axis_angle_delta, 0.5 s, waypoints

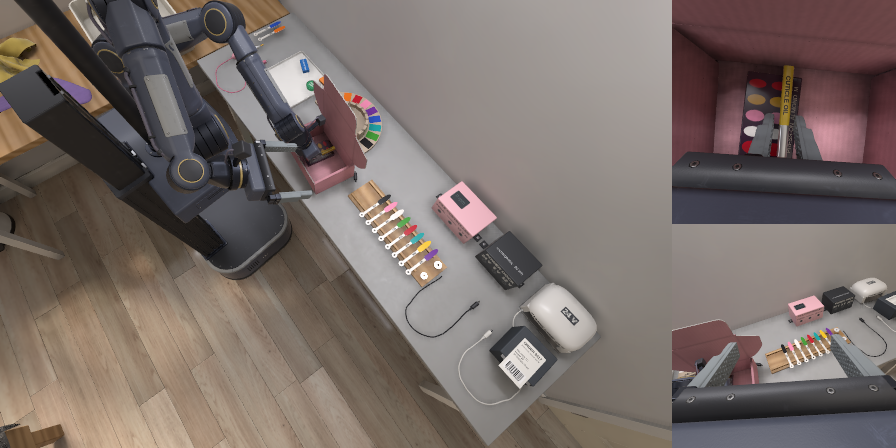R 155 -492 428, 81 -37 -45, -43 -90 -3, 110. L 365 -292 37, 36 -9 -93, -24 -97 0, 23. Base. Camera -30 -807 1063, 24 25 -94, 73 -68 0

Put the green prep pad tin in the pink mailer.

right position: -0.1 0.0 0.0; rotation: -0.65 -0.71 -0.27 0.1
left position: -1.2 2.9 8.2; rotation: 0.46 0.20 -0.87 0.2; gripper: 5.7
base: 0.0 0.0 0.0
